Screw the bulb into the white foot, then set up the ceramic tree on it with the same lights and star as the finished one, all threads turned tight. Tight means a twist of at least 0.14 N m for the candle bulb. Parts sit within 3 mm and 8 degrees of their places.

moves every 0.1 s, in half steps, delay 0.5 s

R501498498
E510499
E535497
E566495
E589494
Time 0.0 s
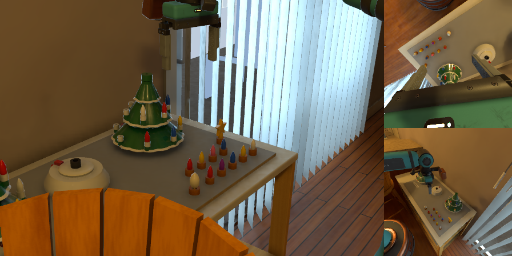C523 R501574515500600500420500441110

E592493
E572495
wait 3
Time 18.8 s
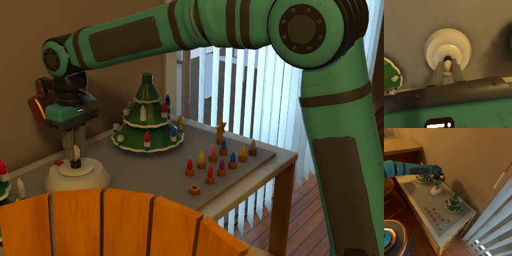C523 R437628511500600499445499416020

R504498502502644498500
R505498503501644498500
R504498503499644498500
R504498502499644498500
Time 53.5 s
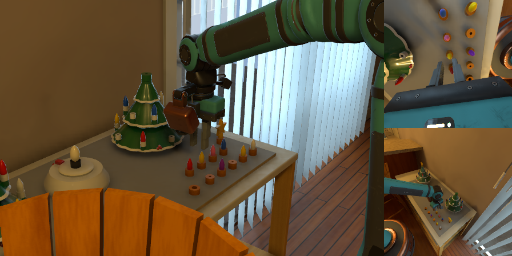C523 R508632534500600500583500444022

R503528498
R502532499
R502530499
R501524497
R501514497
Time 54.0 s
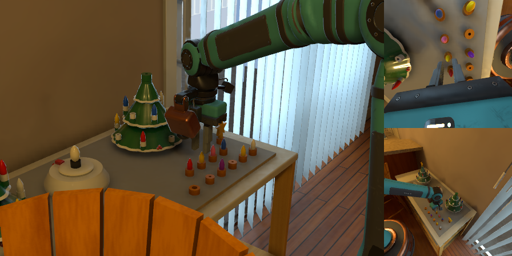C523 R509634534500600500582500443022

hold
hold
R502498499500500500487
hold
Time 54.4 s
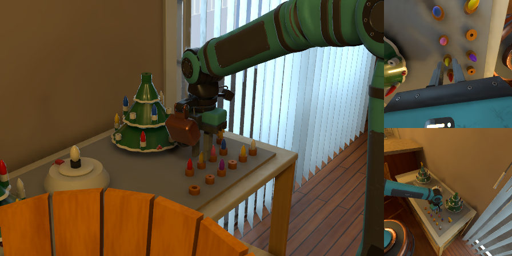C523 R509639534500600500582500443022

hold
hold
R502496499
R502484499
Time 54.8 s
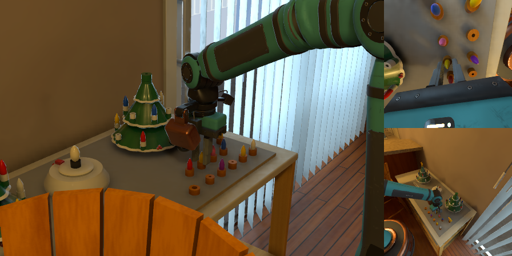C523 R509641534500600500582500443022

R497468499
R478446510
R454432525
R424426545
R406430553
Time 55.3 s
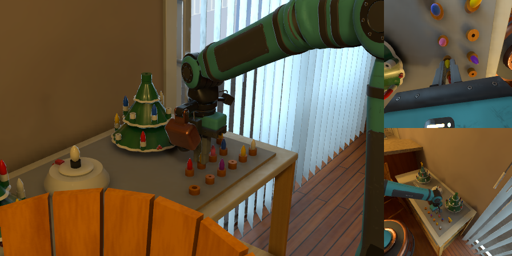C523 R509641534500600500582500443012

R396436560
R391440561
R390444562
R388446563
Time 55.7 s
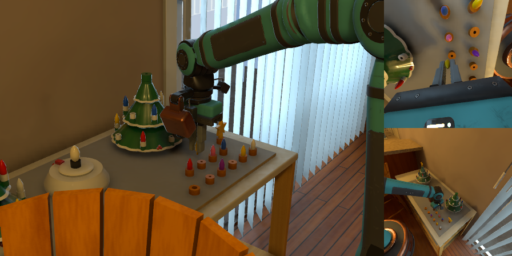C523 R505632536500600500582500443012

R391452561
R399458558
R423478544
R452496529
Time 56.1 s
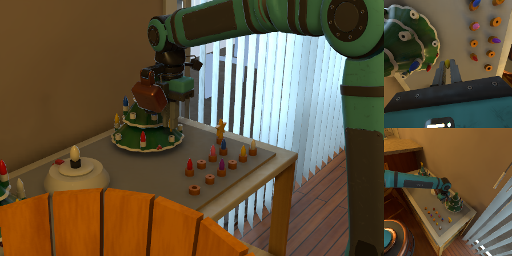C523 R487622546501600500582500443012

R479506512
hold
hold
hold
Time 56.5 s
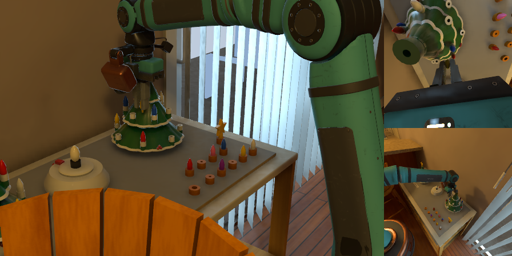C523 R469614557501600500582499443012

R500502500
R498506501
R498512501
R500518500
R502518499
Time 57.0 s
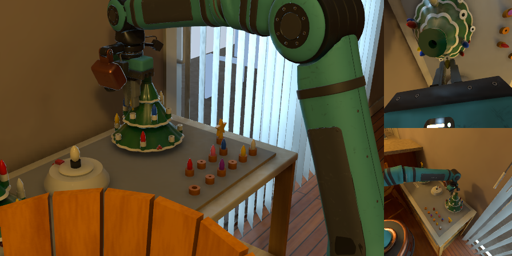C523 R465615559500600500582500443012

R502518499
R502514499
R502512499500500500510
R502506499
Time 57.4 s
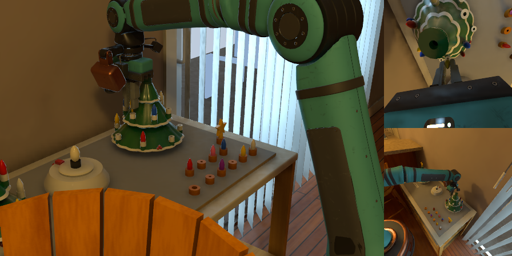C523 R464616560500600500582500443012

hold
hold
R502494499
R502482499
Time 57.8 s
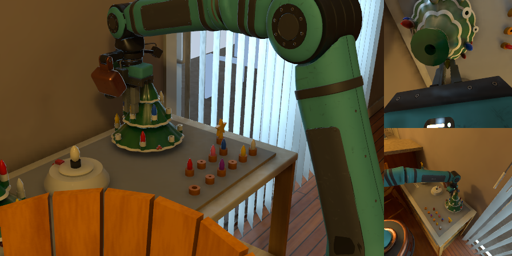C523 R464620560500600500582500443012

R506464498500502500500
R522440497500508500500
R547426494500518500500
R579442490501530502500
R606472488501540502500
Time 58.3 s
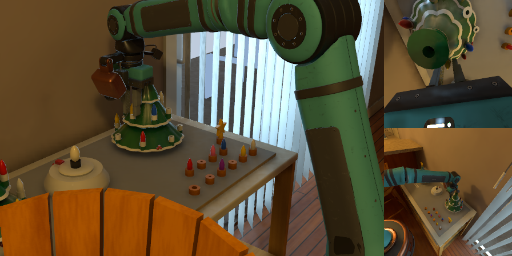C523 R464620560500600500582500443022

R622512485500546500500
R629534486500548500500
R628546486500550500500
R629550486500550500500
